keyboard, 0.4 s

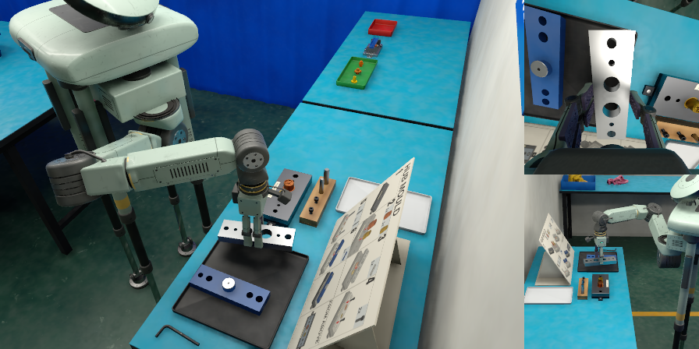R -47 741 652, 0 100 0, 21 0 98, 56. Base. Camera 1620, -3 65 76, 100 4 0

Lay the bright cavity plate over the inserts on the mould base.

> d32 r14 w70 q35 x10
